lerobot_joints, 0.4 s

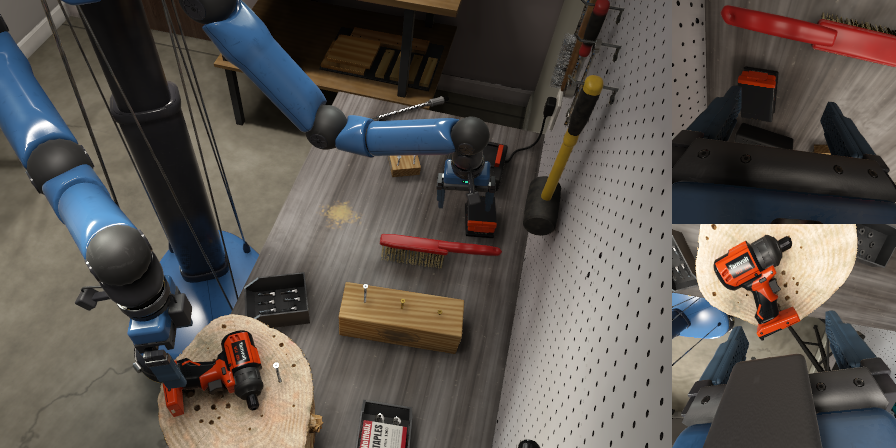R joints -23 74 42 1 -107 -57, 718 63 388, 14 9 -99, 98 -16 12, 94. L joints 55 35 76 -4 -106 99, 391 690 148, -1 12 -99, -41 -91 -10, 94. Torso joints 805. Base. Camera 1146 217 1214, -58 13 -80, 24 97 -2
{"right_j1.pos": -23.2, "right_j2.pos": 73.7, "right_j3.pos": 42.4, "right_j4.pos": 1.5, "right_j5.pos": -106.8, "right_j6.pos": -57.4, "right_grip.pos": 100, "left_j1.pos": 55.1, "left_j2.pos": 34.6, "left_j3.pos": 76.4, "left_j4.pos": -4.4, "left_j5.pos": -105.8, "left_j6.pos": 99.3, "left_grip.pos": 100, "t1.pos": 804.7, "forward.pos": 0.0, "left.pos": 0.0, "turn_left.pos": 0.0}

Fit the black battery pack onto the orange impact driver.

{"right_j1.pos": -23.1, "right_j2.pos": 74.3, "right_j3.pos": 41.9, "right_j4.pos": 1.4, "right_j5.pos": -106.9, "right_j6.pos": -57.4, "right_grip.pos": 100, "left_j1.pos": 55.1, "left_j2.pos": 34.9, "left_j3.pos": 76.8, "left_j4.pos": -4.4, "left_j5.pos": -106.4, "left_j6.pos": 99.2, "left_grip.pos": 100, "t1.pos": 761.8, "forward.pos": -0.1, "left.pos": 0.1, "turn_left.pos": 0.0}
